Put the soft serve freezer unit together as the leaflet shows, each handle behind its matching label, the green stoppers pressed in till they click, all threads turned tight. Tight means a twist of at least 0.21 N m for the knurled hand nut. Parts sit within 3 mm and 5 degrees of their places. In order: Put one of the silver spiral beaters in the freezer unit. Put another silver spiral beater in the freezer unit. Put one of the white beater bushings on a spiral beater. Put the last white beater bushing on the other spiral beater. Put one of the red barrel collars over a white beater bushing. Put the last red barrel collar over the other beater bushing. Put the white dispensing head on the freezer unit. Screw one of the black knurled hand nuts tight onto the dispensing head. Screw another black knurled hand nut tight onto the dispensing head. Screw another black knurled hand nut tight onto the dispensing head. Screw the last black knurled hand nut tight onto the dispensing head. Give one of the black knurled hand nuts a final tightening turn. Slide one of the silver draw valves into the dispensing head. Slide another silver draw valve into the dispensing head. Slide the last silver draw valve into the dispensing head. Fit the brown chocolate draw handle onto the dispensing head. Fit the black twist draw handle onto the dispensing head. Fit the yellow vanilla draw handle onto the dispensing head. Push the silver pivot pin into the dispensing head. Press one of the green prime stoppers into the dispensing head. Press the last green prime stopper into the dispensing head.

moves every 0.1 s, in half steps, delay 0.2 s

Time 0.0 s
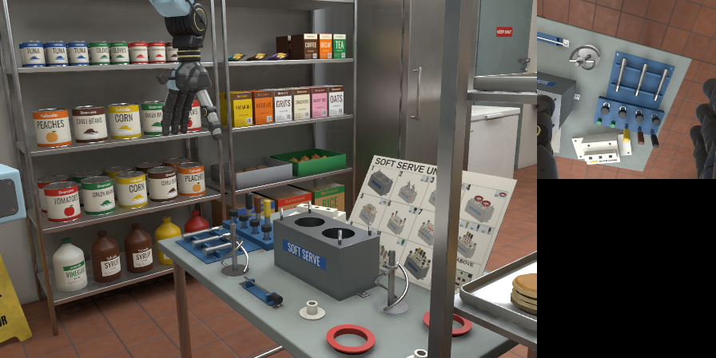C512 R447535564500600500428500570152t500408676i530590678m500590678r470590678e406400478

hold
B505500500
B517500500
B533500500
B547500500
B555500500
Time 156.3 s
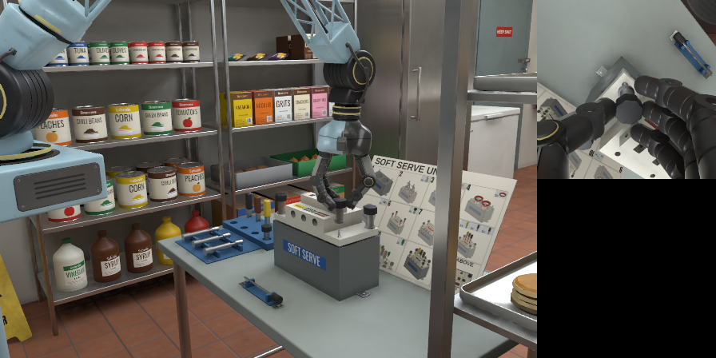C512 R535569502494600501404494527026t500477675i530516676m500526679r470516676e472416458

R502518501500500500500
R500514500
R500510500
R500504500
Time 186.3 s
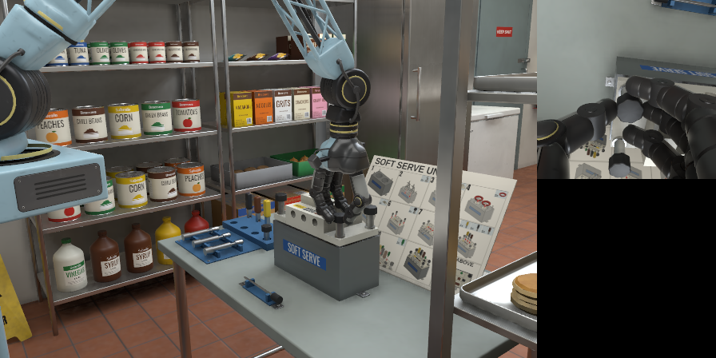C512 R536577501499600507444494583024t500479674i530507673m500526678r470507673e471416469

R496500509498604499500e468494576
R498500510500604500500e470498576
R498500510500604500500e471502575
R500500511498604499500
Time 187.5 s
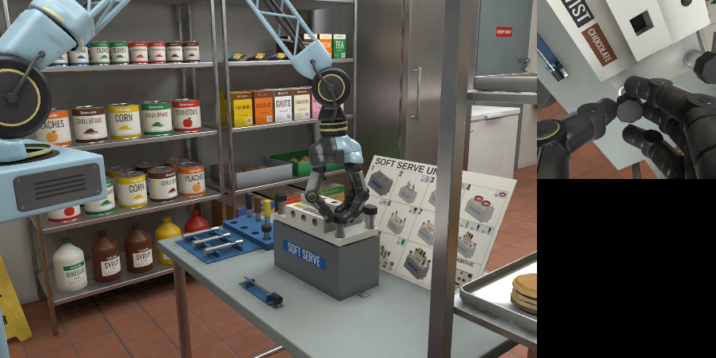C512 R534577502505600496600495497024t500479675i530506673m500526678r470507673e456420510

R509500504500578500500
R507500503498578499500
R508500501498578499500
R508500501501578498500
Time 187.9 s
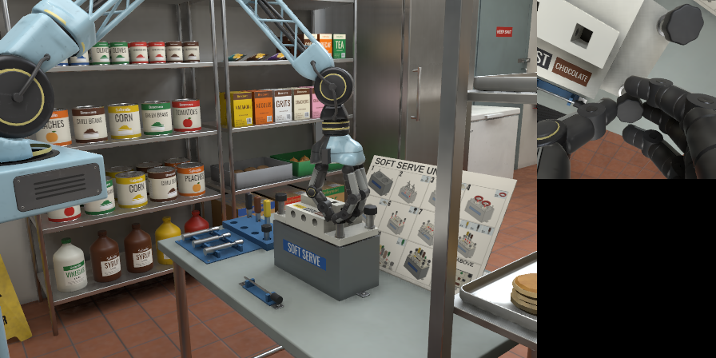C512 R534577502502600494583495444024t500479675i530506673m500526678r470507673e453425521

R509500499501580498500e494534538
R507498498500580500500e494536538
R507500498500578500500
R506500496500578500500
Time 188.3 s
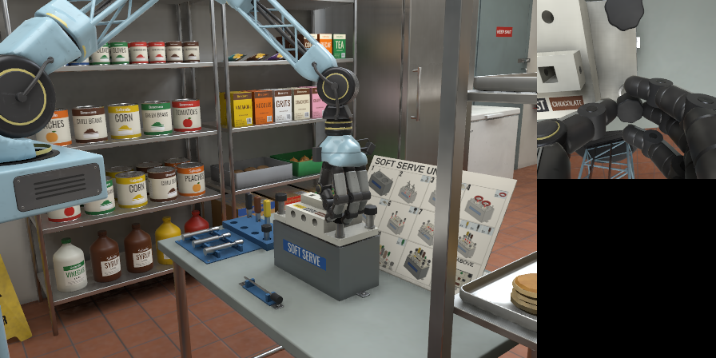C512 R535577503499600494541494409024t500479675i530506673m500526679r470507673e450432529

R506498496500580500500
R506500496500580500500e501532526
R504500495500580500500
R502498494500580500500
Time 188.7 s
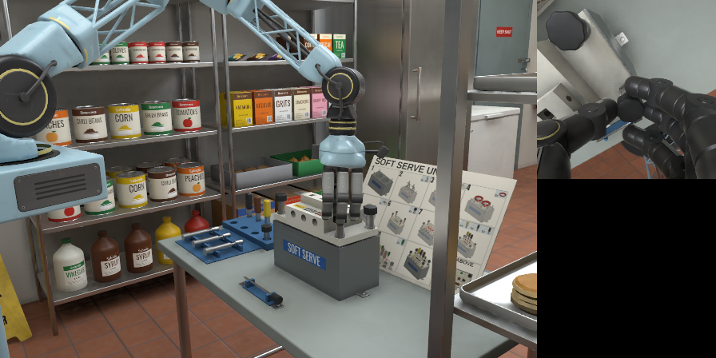C512 R535577503495600495488494401024t500479675i530506673m500527679r470507673e450438535

R503498493500578500500m500475491r500499500
R505498491501562498500e501522513
R506498490501544498500m500474491
R504498489500532500500
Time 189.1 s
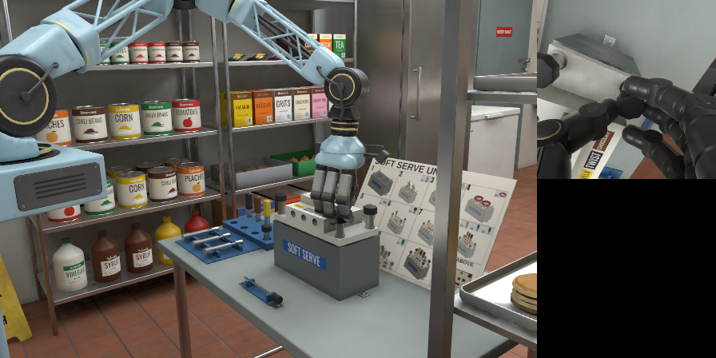C512 R535577504493600498440494420022t500481674i530505673m500526679r470506673e449443540

R504498489498530499500
R501500498500492500500
hold
hold
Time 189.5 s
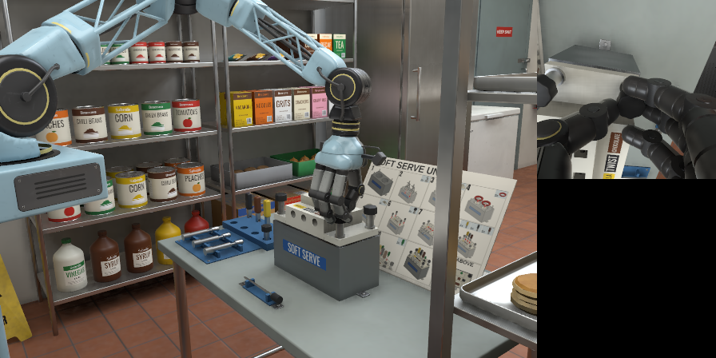C512 R535577504493600499425494434022t500481674i530505672m500526679r470506673e449446542

Rt500523490i500498500m500473491r500498501
hold
R500500496501506498500
R499500497501518498500
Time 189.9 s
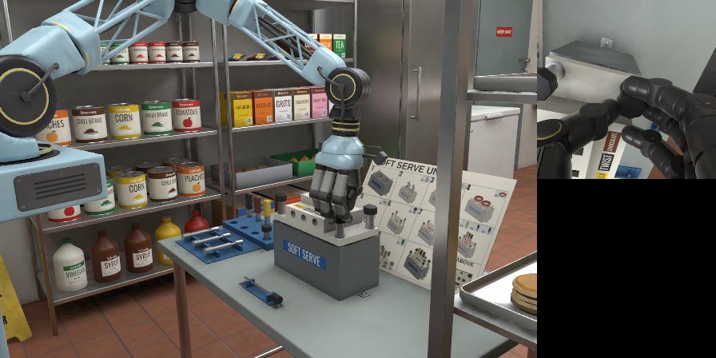C512 R535577504493600499431494427022t500481674i530506673m500526679r470505673e449445541

R499500497500528500500
R500500496500532500500e498514510
R500500496500530500500m500472490r500500499
hold
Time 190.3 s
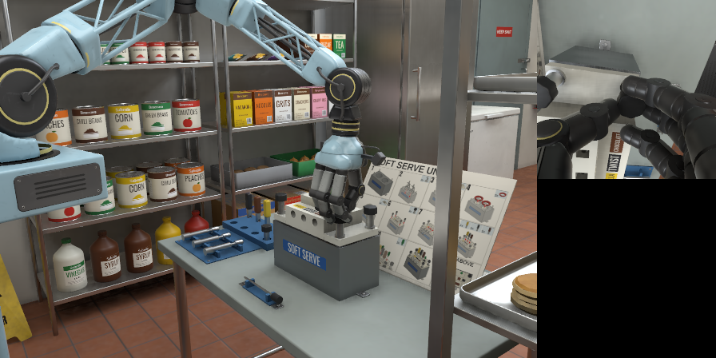C512 R535577504493600500423494437021t500482674i530504673m500526679r470504673e449446541

hold
R498500495
hold
Rt500514494m500482495
R498498495500506500500t500502499m500497499
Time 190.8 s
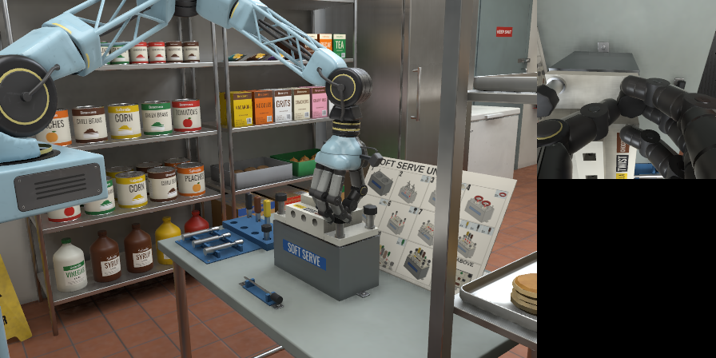C512 R535577504493600501417495444021t500482674i530503672m500526679r470504673e449447542

Rt500499500m500501500
Ri500501500r500501500
Rt500500499i500502500m500501500r500502500
Ri500503500r500502500
Rt500498499i500507501m500504499r500505500
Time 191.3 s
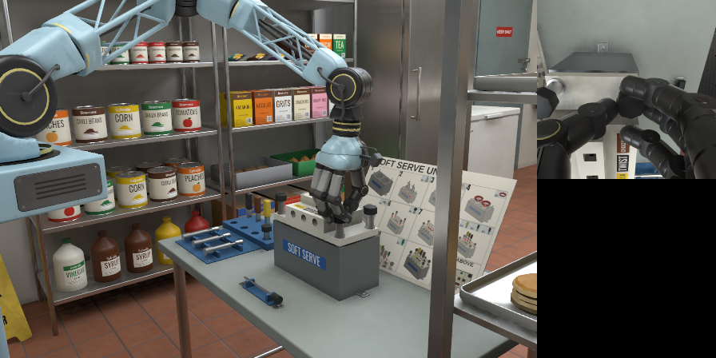C512 R535577504493600501416495445026t500479675i530503672m500528680r470504673e449447542

Rt500493500i500518504m500506499r500515503
R498492499498498499500t500487500i500528505m500508499r500521504
R499474502498494499500t500486501i500530505m500505500r500519505
R499462504500478500500t500493501i500515503m500501500r500513503
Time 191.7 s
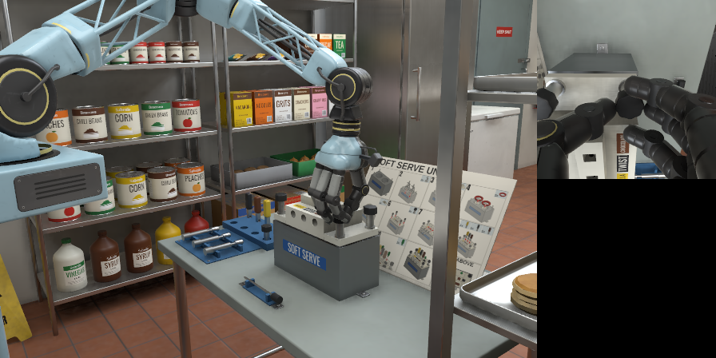C512 R535577503493600501416495446032t500476675i530509673m500531679r470510673e449447542

R495462507500444500500t500499501i500503502m500498500
R492468514500414500500i500497500
R485472526501400498500m500497499r500502500e471454487
R478476539501396498500e464454488
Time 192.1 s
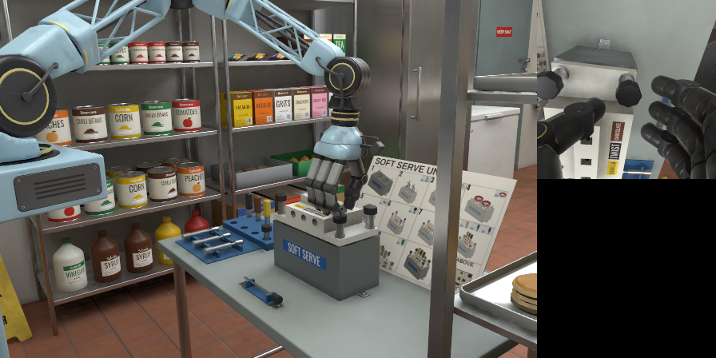C512 R534571504493600499428495431047t500465676i530534678m500535679r470529678e446442541

R471482551498396499500m500498500
R467486562498396499500
R460490575501396498500
R451492586501396498500
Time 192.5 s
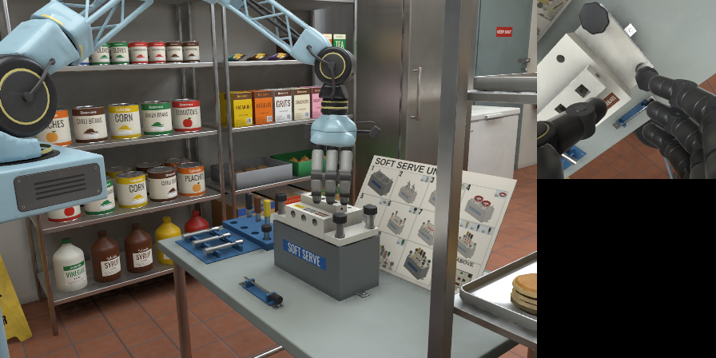C512 R531566511496600495492495400043t500466676i530532678m500532678r470531678e440432538

R444496599501396498500e452462492
R443502607500396500500
R445506603500396500500
R448506596502398501500
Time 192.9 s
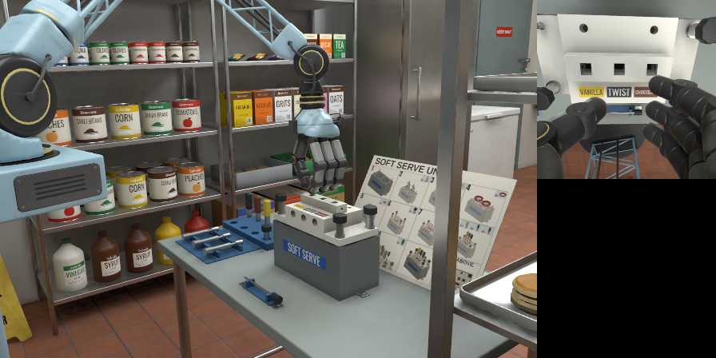C512 R522564529502600494562494422042t500466676i530532678m500532678r470531678e430422535

R450506590502398501500
R451508586503396499500
R455514583503396499500
R459516577502396501500e515492484
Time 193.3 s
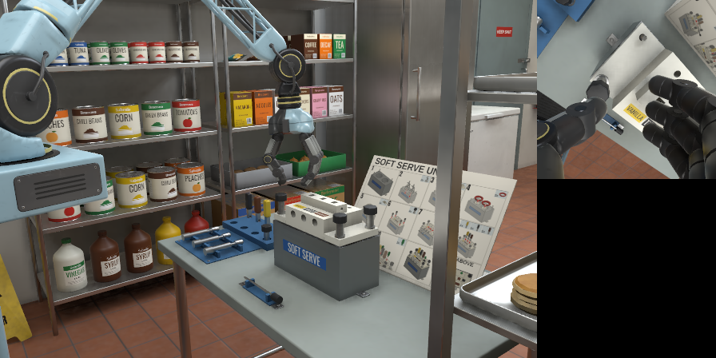C512 R511566549505600497599495484042t500466676i530532678m500532678r470531678e425417532

R462522571502396501500e522500487
R465526568502396501500
R468532560501396503500
R473536552501396503500
